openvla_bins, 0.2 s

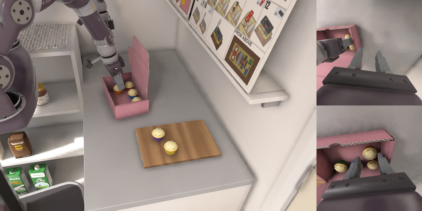R -170 -96 1110, 16 71 69, -44 -57 69, 50. L -221 -256 1144, 14 86 49, -10 -48 87, 39. Base. Camera 683, 4 -78 -63

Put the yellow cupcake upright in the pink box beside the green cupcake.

132 109 104 128 128 128 136 128 128 128 128 128 128 105 128 128 128
